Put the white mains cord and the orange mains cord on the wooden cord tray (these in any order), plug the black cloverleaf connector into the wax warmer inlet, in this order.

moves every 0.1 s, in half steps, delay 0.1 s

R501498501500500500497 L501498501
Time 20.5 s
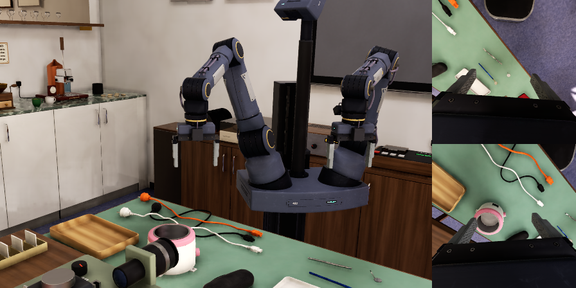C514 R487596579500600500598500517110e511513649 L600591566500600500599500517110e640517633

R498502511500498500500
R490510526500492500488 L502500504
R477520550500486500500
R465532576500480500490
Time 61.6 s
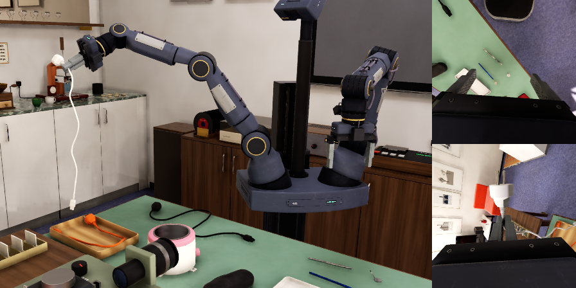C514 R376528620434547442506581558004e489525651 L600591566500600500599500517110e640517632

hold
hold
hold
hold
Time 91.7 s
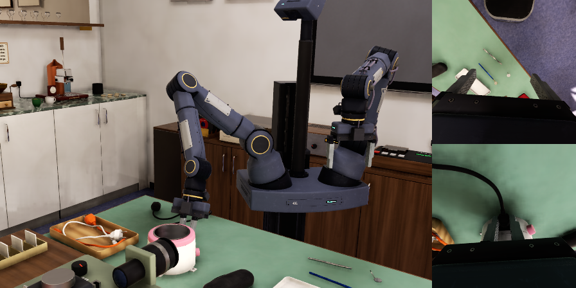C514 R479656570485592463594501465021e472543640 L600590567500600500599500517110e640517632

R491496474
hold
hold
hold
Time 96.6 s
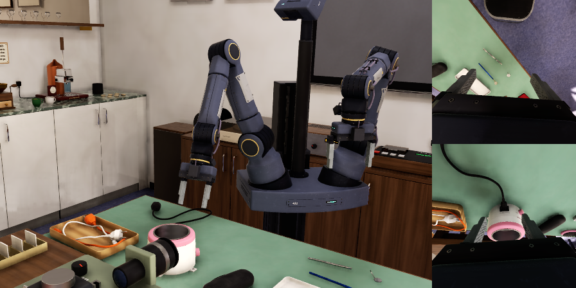C514 R484630582485591461594501465070e508514650 L600591566500600500599500517110e640517632

done
